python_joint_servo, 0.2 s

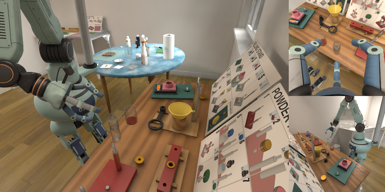R joints 50 18 131 76 64 -31, 369 -143 157, 62 53 -57, 35 -84 -41, 85, tips 0 -50 147, 44 25 147, -44 25 147. Torso joints 280. Base. Camera 766 -400 463, -50 69 -53, 83 56 -6
arm.servo_j([0.875, 0.312, 2.293, 1.324, 1.119, -0.545])
arm.gripper.move(0.085)
arm.move_thumb(0.000, -0.050, 0.147)
arm.move_index(0.044, 0.025, 0.147)
arm.move_middle(-0.044, 0.025, 0.147)
torso.move(0.280)
base.move(0.000, 0.000, 0.000)

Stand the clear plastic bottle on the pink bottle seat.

arm.servo_j([0.837, 0.350, 2.296, 1.375, 1.090, -0.584])
arm.move_thumb(0.000, -0.051, 0.147)
arm.move_middle(-0.044, 0.026, 0.147)
